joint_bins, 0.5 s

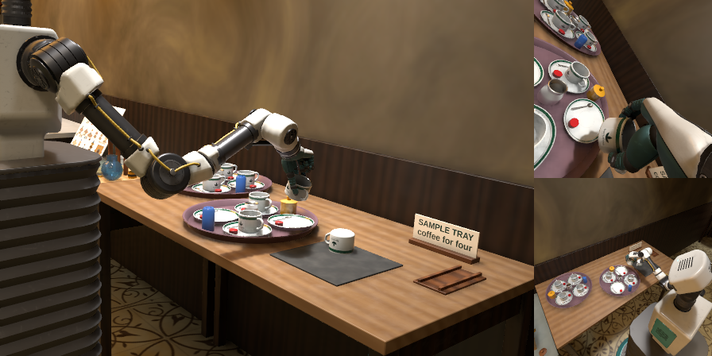R joints 32 27 86 43 -69 -36, 618 -363 951, 30 -7 -95, 83 52 22, 58, tips 15 10 124, 24 82 125, 6 83 125, -10 43 56, -22 41 51. Torso joints 369. Base. Camera -564 -1434 1320, 69 69 -22, 72 -69 5

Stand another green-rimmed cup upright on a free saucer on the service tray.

150 86 106 77 122 58 113 128 128 128 128 128 128 128 128 128 128 128 128 128 128 128 128 128 128 128
